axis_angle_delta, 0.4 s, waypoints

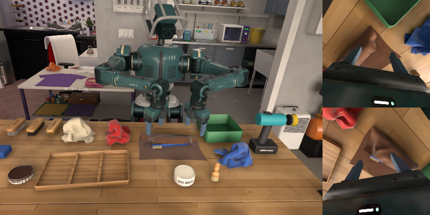R 490 -28 100, -17 -5 -98, -79 61 10, 81. L 483 155 98, -17 5 -98, 79 60 -11, 81. Base. Camera 1350 -55 604, -90 5 -43, 3 100 6

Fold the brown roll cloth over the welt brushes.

right position: -1.0 0.8 0.1; rotation: 0.22 -0.22 0.95 14.5; gripper: 9.4
left position: -1.0 -0.1 0.1; rotation: -0.23 -0.19 -0.96 14.4; gripper: 9.3
base: 0.0 0.0 0.0
